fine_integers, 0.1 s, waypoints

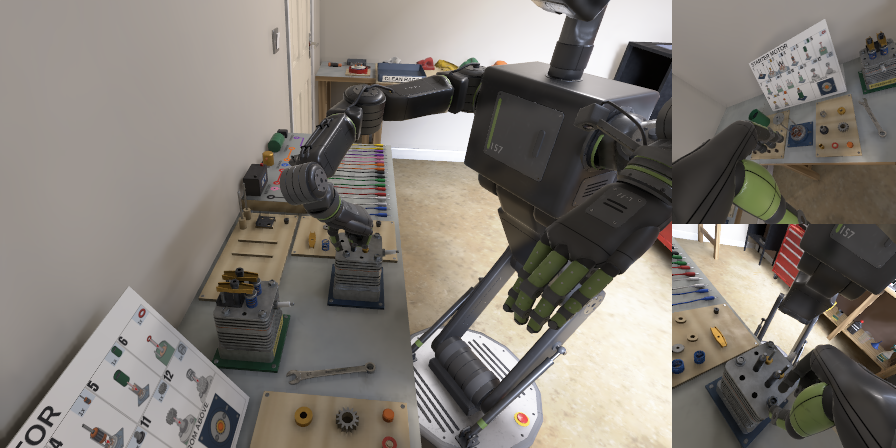R 467 -51 153, -2 -17 -98, -100 7 0, 9, tips 15 30 125, 15 64 126, 7 44 74, -10 40 66, -22 39 59. L 405 345 339, 0 0 -100, -100 0 0, 96, tips 15 12 123, 21 -106 124, 4 -106 125, -13 -107 122, -28 -104 102. Base. Camera 780 530 652, -36 -74 -56, -90 43 2
46725,-5076,15288,20474,-22021,1747,864,1499,3007,12453,1506,6358,12591,657,4384,7392,-1018,4019,6589,-2154,3931,5932,40479,34458,33893,22199,-22184,2,9600,1500,1200,12308,2112,-10566,12424,398,-10620,12530,-1256,-10690,12154,-2816,-10436,10223,0,0,0

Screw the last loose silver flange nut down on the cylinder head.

46697,-5057,14318,20357,-22013,1703,891,1496,2983,12436,1502,6428,12583,570,4409,7321,-1027,4093,6529,-2078,3924,5916,40514,34438,33884,22208,-22200,4,9600,1500,1196,12309,2112,-10565,12424,398,-10618,12530,-1256,-10691,12154,-2816,-10435,10223,112,24,-2
